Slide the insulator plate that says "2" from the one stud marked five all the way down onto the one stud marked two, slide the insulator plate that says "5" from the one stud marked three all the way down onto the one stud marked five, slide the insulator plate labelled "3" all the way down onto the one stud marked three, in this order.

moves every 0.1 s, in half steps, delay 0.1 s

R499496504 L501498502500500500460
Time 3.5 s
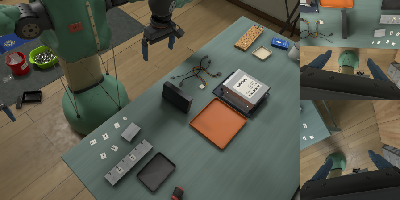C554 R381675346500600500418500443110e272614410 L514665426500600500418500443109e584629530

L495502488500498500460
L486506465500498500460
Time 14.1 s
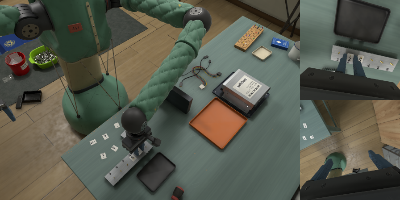C554 R381675346500600500418500443110e272613411 L497729352505600496432500427019e554653464

hold
hold
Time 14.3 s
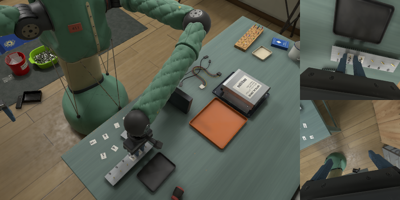C554 R381675346500600500418500443110e272613411 L497730352500600500432500427019e554655464

hold
hold
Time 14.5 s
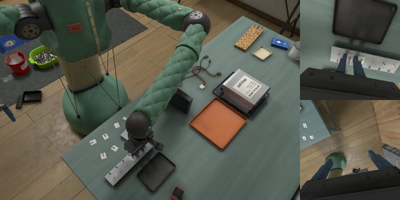C554 R381675346500600500418500443110e272613411 L497730352500600500432500427019e554655464

L501498504500500500507
L501498502
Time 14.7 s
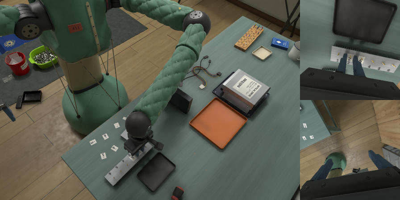C554 R381675346500600500418500443110e272613411 L497730352500600500432500427018e554655464

hold
hold
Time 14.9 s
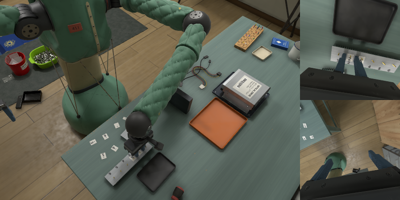C554 R381675346500600500418500443110e272613411 L497730352500600500432500427025e554655464

hold
hold
L499482502
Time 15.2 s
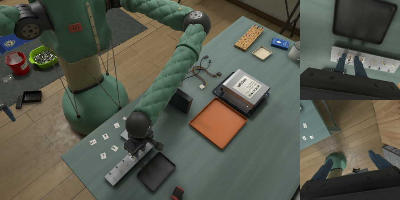C554 R381675346500600500418500443110e272613411 L497730352500600500432500427025e554655464

L498470499
L484466483
